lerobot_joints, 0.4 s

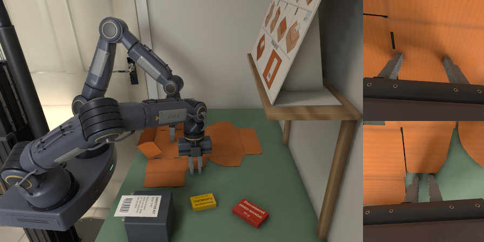R joints -5 60 36 73 -53 77 -49, 536 -16 13, 0 -8 -100, 98 21 -1, 17. L joints -15 27 -18 108 -15 52 15, 411 225 15, -9 -1 -100, 11 -99 0, 79. Torso joints 402. Base. Camera 647 -762 603, -17 87 -46, 99 16 -7
{"right_j1.pos": -5.4, "right_j2.pos": 59.8, "right_j3.pos": 35.6, "right_j4.pos": 72.7, "right_j5.pos": -53.4, "right_j6.pos": 77.3, "right_j7.pos": -49.5, "right_grip.pos": 15, "left_j1.pos": -14.8, "left_j2.pos": 26.5, "left_j3.pos": -17.8, "left_j4.pos": 108.4, "left_j5.pos": -14.9, "left_j6.pos": 51.9, "left_j7.pos": 15.4, "left_grip.pos": 72, "t1.pos": 402.3, "forward.pos": 0.0, "left.pos": 0.0, "turn_left.pos": 0.0}

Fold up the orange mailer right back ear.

{"right_j1.pos": -6.7, "right_j2.pos": 59.7, "right_j3.pos": 35.4, "right_j4.pos": 73.1, "right_j5.pos": -54.0, "right_j6.pos": 76.1, "right_j7.pos": -48.0, "right_grip.pos": 16, "left_j1.pos": -14.2, "left_j2.pos": 27.8, "left_j3.pos": -17.7, "left_j4.pos": 108.7, "left_j5.pos": -14.9, "left_j6.pos": 51.0, "left_j7.pos": 14.8, "left_grip.pos": 73, "t1.pos": 401.3, "forward.pos": 0.0, "left.pos": 0.0, "turn_left.pos": 0.0}
